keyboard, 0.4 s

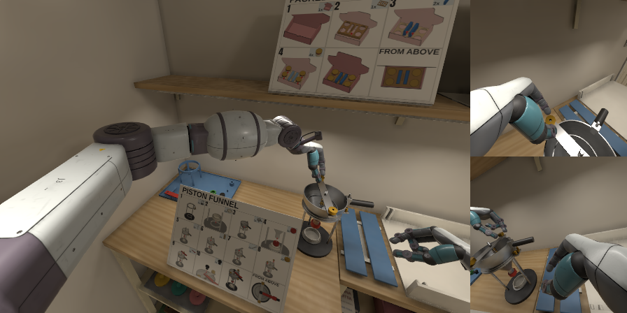R 492 521 330, -68 65 35, 46 0 89, 10, tips 21 37 153, 23 80 154, 8 54 93. L 324 428 566, 37 88 -29, -59 -1 -81, 14, tips 21 -34 154, 23 -82 155, 8 -55 93. Base. Camera 696, 0 52 85, 100 0 0

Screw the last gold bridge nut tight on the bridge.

L> a1 f1 s2 q25
